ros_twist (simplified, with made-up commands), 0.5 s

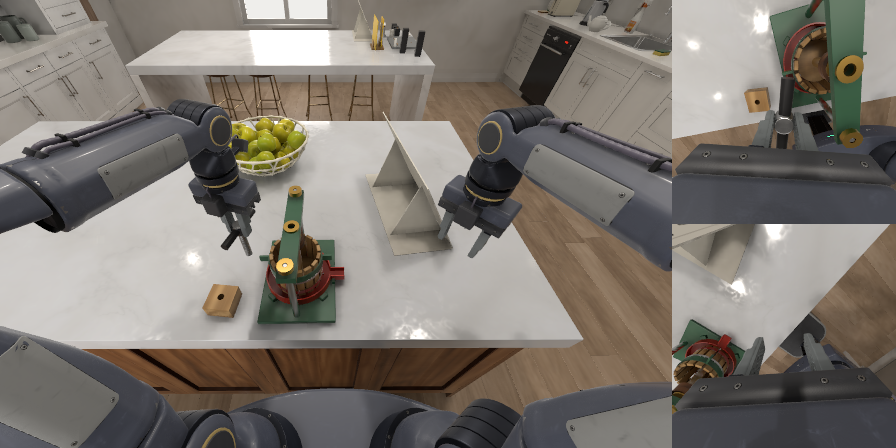R 381 -238 278, 0 0 -100, -72 -70 0, 53. L 427 202 266, -1 0 -100, -30 -95 0, 25. Base. Head 0 47. Camera 52 0 682, 68 0 -73, 0 -100 0

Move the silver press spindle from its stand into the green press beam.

right_twist: {linear: {x: 0.000, y: 0.000, z: 0.000}, angular: {x: 0.00, y: 0.00, z: 0.00}}
right_gripper: {position: 0.053}
left_twist: {linear: {x: 0.026, y: -0.065, z: 0.071}, angular: {x: 0.01, y: -0.01, z: 1.23}}
left_gripper: {position: 0.000}
cmd_vel: {linear: {x: 0.000, y: 0.000}, angular: {z: 0.000}}
head: {pan: 0.00, tilt: 0.00}
